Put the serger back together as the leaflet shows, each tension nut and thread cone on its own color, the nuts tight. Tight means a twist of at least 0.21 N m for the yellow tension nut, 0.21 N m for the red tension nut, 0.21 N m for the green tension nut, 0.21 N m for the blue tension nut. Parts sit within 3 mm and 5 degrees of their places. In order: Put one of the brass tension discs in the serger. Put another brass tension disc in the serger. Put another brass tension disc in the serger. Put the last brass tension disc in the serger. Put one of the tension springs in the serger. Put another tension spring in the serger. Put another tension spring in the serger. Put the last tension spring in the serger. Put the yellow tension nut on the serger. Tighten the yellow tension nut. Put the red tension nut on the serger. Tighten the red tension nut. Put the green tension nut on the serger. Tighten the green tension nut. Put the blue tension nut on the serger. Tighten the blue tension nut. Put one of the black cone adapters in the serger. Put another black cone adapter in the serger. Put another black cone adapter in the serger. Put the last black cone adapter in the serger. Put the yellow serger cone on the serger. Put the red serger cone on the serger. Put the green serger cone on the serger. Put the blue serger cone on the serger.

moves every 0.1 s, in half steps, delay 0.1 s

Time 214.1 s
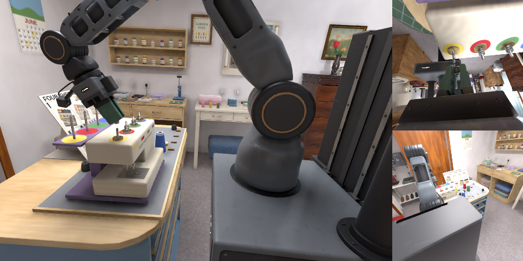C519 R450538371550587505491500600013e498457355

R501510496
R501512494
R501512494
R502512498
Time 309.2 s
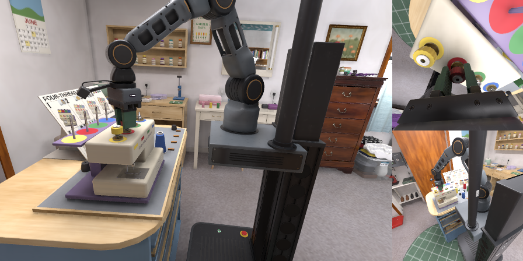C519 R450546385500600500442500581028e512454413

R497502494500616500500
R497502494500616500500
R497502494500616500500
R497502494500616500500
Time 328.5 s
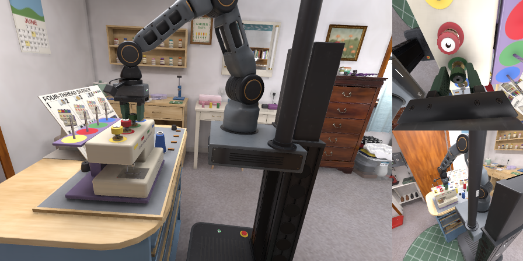C519 R450546400500600500400500495037e515451420

R498504498500386500500
R497502496500386500500
R497502496500386500500
R499502496500386500500
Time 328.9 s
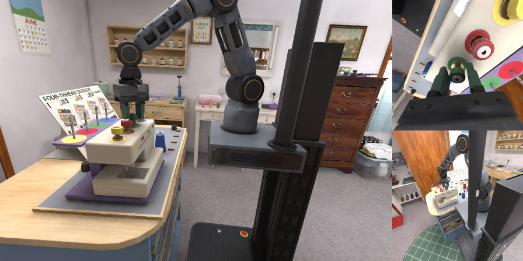C519 R450545400500600500444500417037e515451420

R500502498500386500500
R498502498500392500479
R498504498500428500500
R497504496500474500500
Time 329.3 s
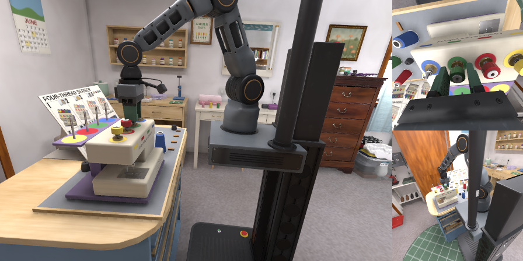C519 R450545401500600500513500401037e515451420

R497502496500536500500
R497502496502584500500
R499502496502608500500
R499502496500614500500
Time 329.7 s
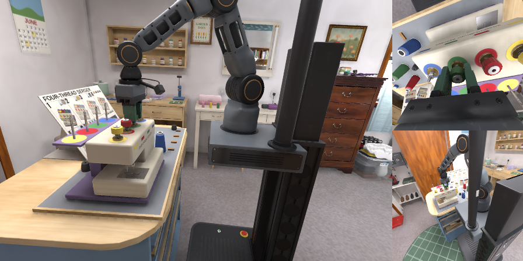C519 R450546401500600500466500406028e515451420

R499502496500616500500
R499502496500614500500
R499502496500614500500
R499502496500616500500
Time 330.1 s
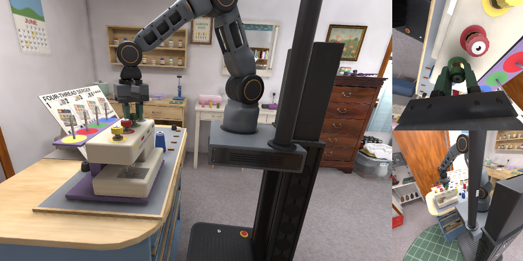C519 R450546401500600500408500462028e515451420

R497502496500616500500
R497502496500614500500
R497502496500614500500
R497502496502614500500
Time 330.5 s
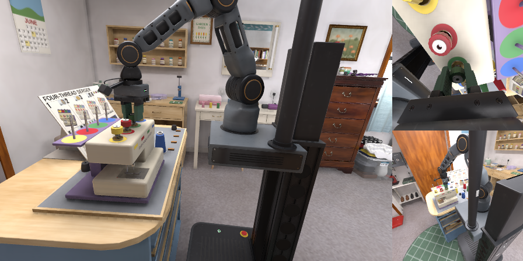C519 R450546401500600500410500543028e515451420

R497502496502614500500
R497502496500614500500
R497502494500614500500
R497502496500614500500
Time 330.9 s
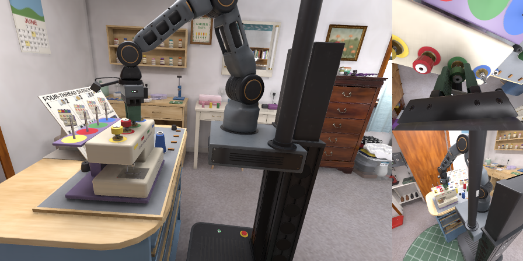C519 R450546401500600500461500592028e515451420

R497502496500614500500
R497502496502614500500
R497502496502614500500
R497502496502616500500
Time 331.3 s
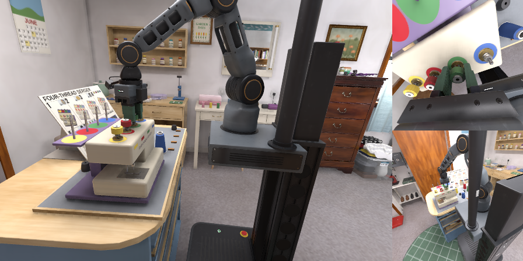C519 R450546401500600500541500591028e515451420

R497502496502614502500
R497502496502612500500
R497502496502614500500
R497502496500614500500
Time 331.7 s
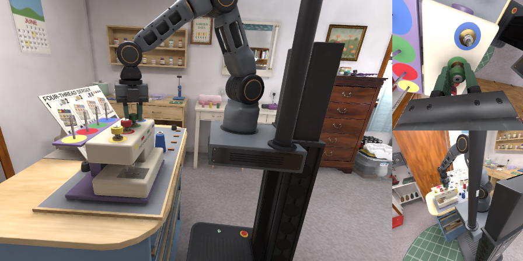C519 R450546401500600500595500531028e515451420

R497502496500614500500
R497502496500616500500
R499502496500614500500
R499502496500606500510
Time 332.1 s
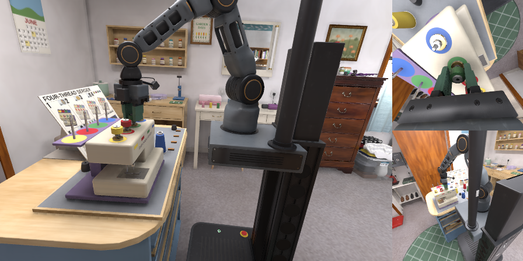C519 R450546401500600500582500442028e515451420

R499502496500572500509
R499502496500534500500
hold
R497502496500502500500
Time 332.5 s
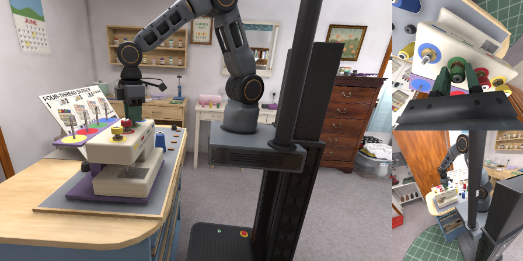C519 R450546400500600500557500418037e515451420

hold
hold
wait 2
R500502498502454500500
R500502498502408500500
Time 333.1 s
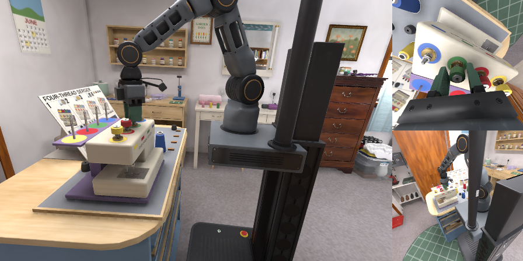C519 R450546401500600500560500420037e515451420

R499502496500388498500
R497504496500386498500
R497504496500386500500
R497502496500388500500
